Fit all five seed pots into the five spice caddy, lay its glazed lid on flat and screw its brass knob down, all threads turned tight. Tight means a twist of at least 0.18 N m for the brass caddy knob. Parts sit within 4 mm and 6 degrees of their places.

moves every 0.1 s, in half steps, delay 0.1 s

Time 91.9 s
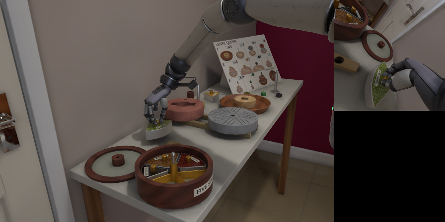C521 R485581454500600500408500462007t513528605i520546605m506550605r492534551e540494415

R461400451500530500500t500507498r500501498
R449434432500542500500i500497499
R448466415500548500500
R455484405500552500500
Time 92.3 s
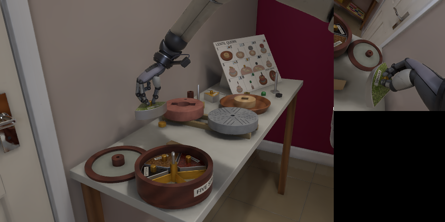C521 R479566448500600500403500475007t513528604i520546605m505549605r492535549e540481408

R472494392500554500500m500496498r500500499e494436435
R489496387500552500500
R506498399500542500500
R514498418501532498500
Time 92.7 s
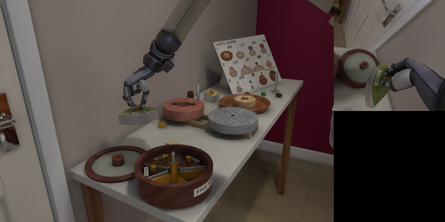C521 R473565431500600500400500506006t513529604i520546605m505549605r492535548e538470397

R519504435499524497500e568490567
R520502439499520497500e589516607
R521496444499518497500
R531492424500526500500
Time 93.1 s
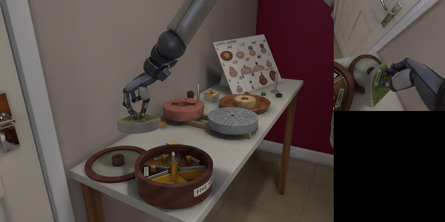C521 R476565417501600499403501524006t513529604i520546605m505549605r492535548e551468408

R548492385502536501500
R566494351501546503500
R581494337501548503500
R577496357501542503500t499507498i499498499
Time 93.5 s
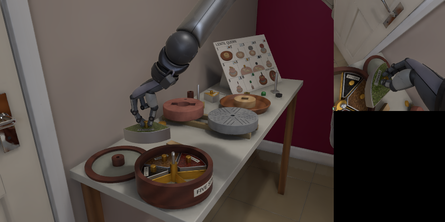C521 R484565398501600499410501544006t513529604i520546605m505549605r492535548e554470412

R560498394502532501500
R538512437500520500500
R519534468
R508548488
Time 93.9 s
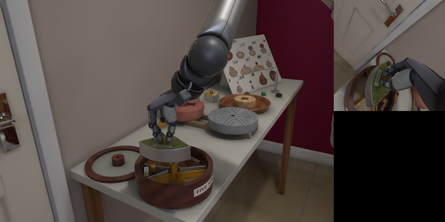C521 R493565381500600500419500559006t513529604i520546605m505549605r492535548e549468407

R503550497
R501538498
hold
hold
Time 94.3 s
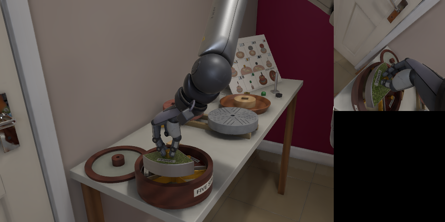C521 R494573380500600499420500560006t512529604i520546605m505549605r492535548e544474407

hold
hold
hold
hold
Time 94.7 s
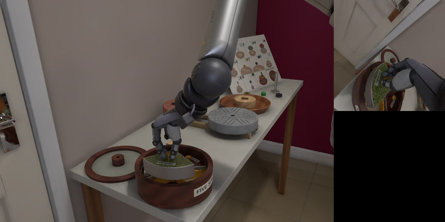C521 R494574380500600499420500560006t512529604i520546605m505549605r492535548e543475407

R500498500
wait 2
R500500500502496501500
R498502499500492500500
R497510501500490500500t499506498i500499500m500495498
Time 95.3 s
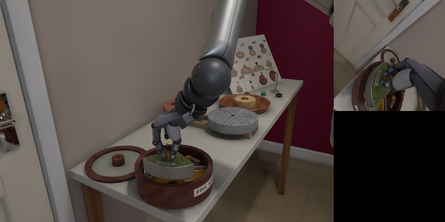C521 R493574380500600500420500559006t512529604i520546605m505549605r492535548e543475407

R497522501499488502500
R500538500
R501550498
R501552498
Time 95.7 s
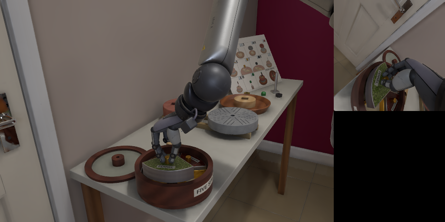C521 R493577381499600499416500554007t512529604i520546605m505549605r492535548e543477409

R501550498500500500500
R501540498
R501532498
R501518498
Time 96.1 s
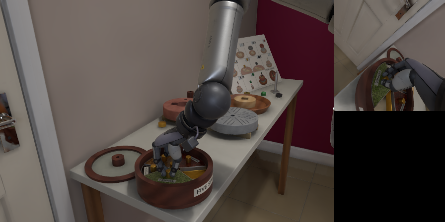C521 R493586381499600499416500554007t512529604i520546605m505549605r492535548e539484410

R501510498t499505499m500496499
Rt500502500i500499500m500499500
Rt500499500i500501500m500501500
Rt500498500i500503500m500503500
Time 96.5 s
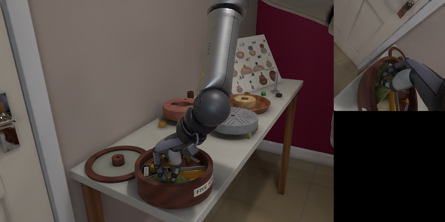C521 R493588381499600499416500554008t513528605i520546605m505550605r492535548e538487410

Rt500497500i500504500m500504500
Rt500496500i500505500m500505500
Rm500503500
Rt500499500i500505500r500499503
